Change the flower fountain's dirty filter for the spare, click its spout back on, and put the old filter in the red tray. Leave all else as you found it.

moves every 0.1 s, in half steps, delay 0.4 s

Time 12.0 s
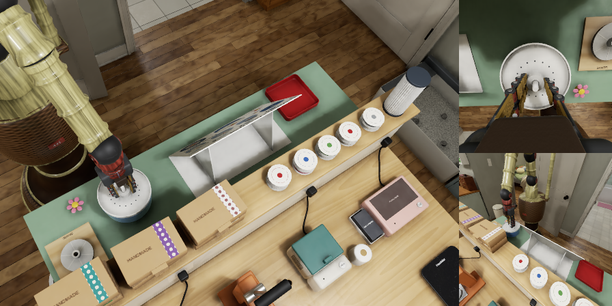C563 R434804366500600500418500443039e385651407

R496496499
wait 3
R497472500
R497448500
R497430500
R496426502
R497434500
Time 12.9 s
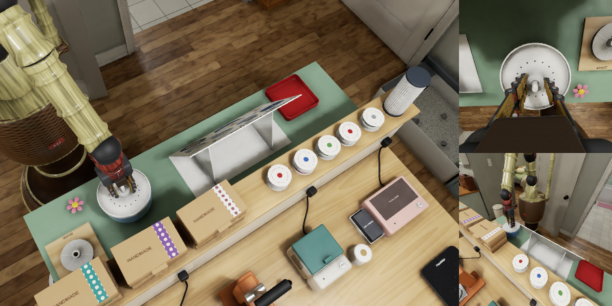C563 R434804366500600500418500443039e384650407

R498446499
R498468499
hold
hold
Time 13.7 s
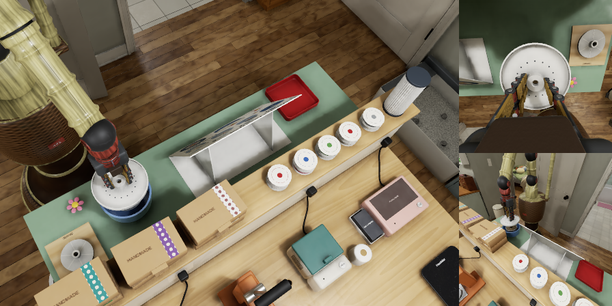C563 R434785366500600500418500443039e376642414

R583496466
R599498459
R606496457
R605498458
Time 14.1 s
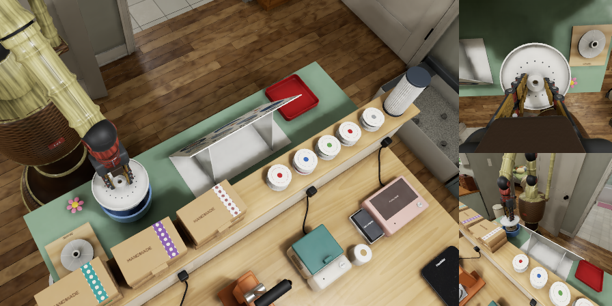C563 R437785364500600500418500443039e380643412

R600508462
R593524464
R564560474
R534592486
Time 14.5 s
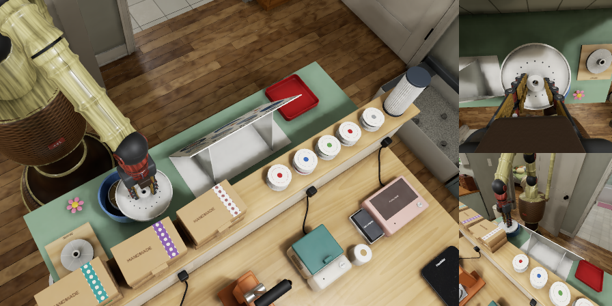C563 R459785356499600500418499443039e394653405

R509608495
R498604499
R494584501
R496558502
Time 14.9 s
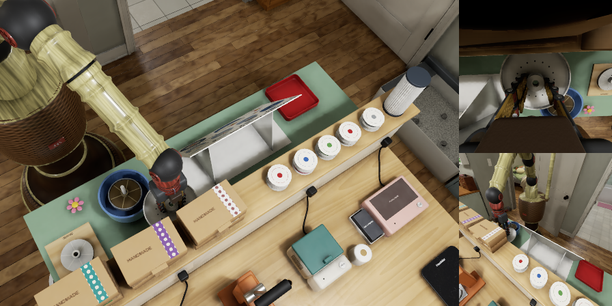C563 R475792350499600500418499443039e404663400

R496534502
R494524501500500500513
R496510499
R497502500
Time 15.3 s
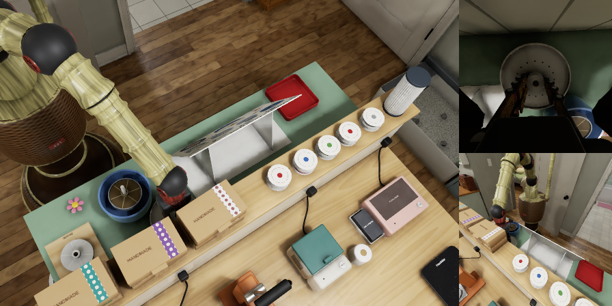C563 R477815349500600500418500443039e411677395

hold
hold
hold
hold
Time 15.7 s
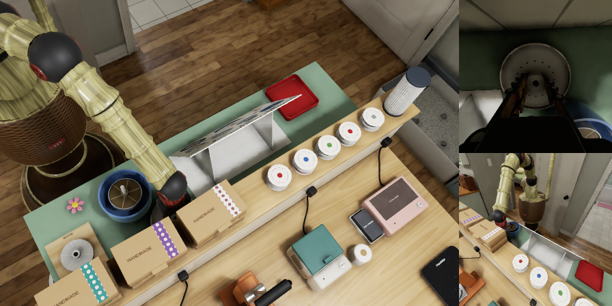C563 R476820349499600500418499443039e412679394

hold
R497468500
R497436500
R497402500
R489390504
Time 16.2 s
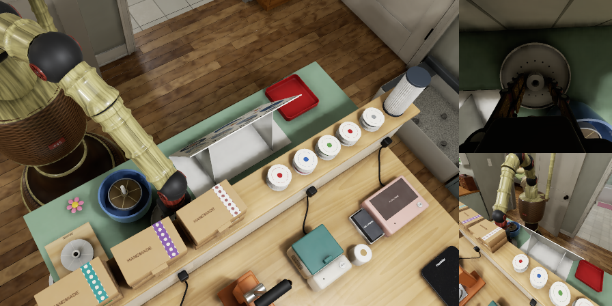C563 R477820349499600500418500443052e412679394

R477386507
R456398516500500500488
R430426526
R407454536
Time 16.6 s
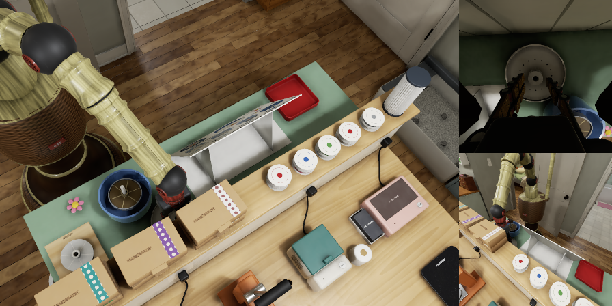C563 R476806349500600500418500443052e407669398

R394480541
R391494541
R390502542
R396502540
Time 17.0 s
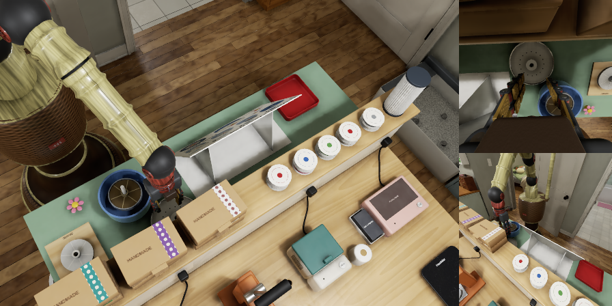C563 R466788353501600499418500443052e394654405

R417510531
R445516520
R474514510
R490504503
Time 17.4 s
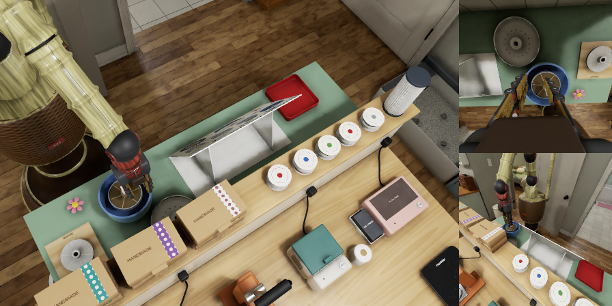C563 R446787361501600499418500443040e384647410

hold
hold
hold
hold
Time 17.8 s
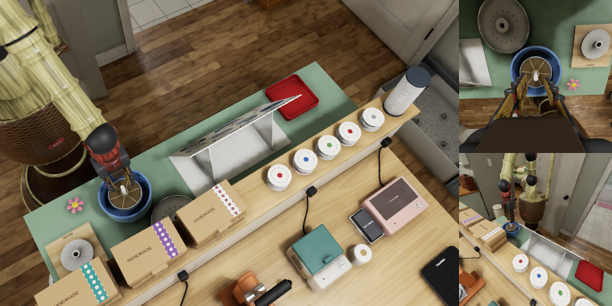C563 R434790366501600499418500443040e378644412

R497518500
R497542500
R497558500
R498556499500500500460
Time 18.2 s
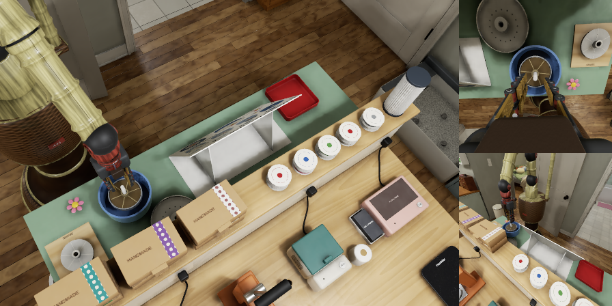C563 R434790366500600500418500443040e378644412

R497552500
R497542500
R496522502
R496506502
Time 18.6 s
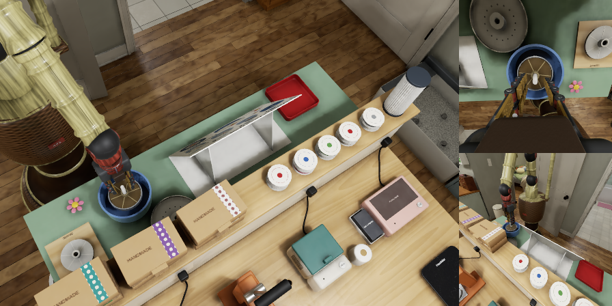C563 R434799366500600500418500443040e384649408

hold
hold
hold
hold
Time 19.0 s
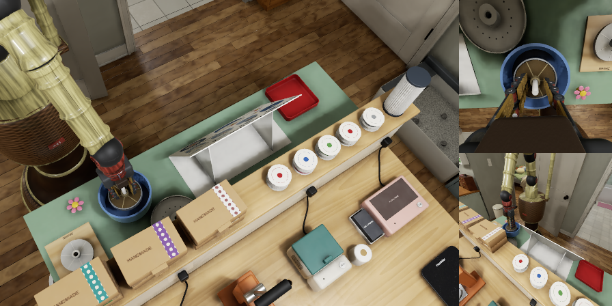C563 R434807366499600500418500443036e386653406

hold
R497472500
R497444500
R497424500
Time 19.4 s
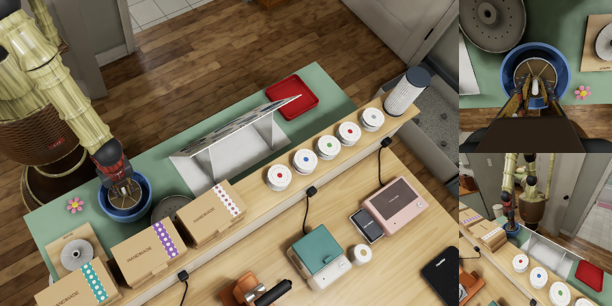C563 R434807366500600500418500443023e386653406

R497422500
R497422500
R498418499
R498406499
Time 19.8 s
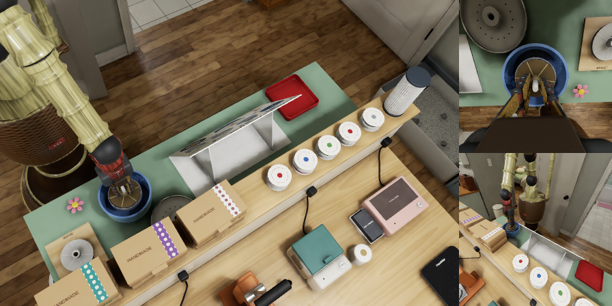C563 R434802366500600500418500443022e384650408

R497392500
R496382502
R497380500
R498382499
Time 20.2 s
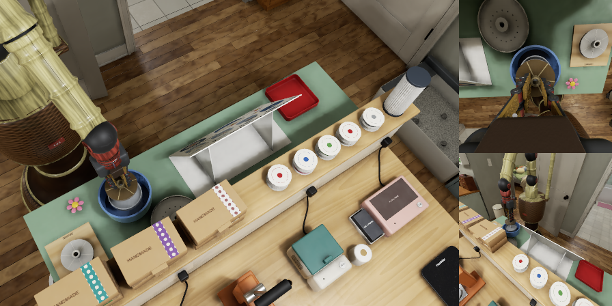C563 R434784366500600500418500443022e374640416

R498388499
R497408500
R498430499
R497464500
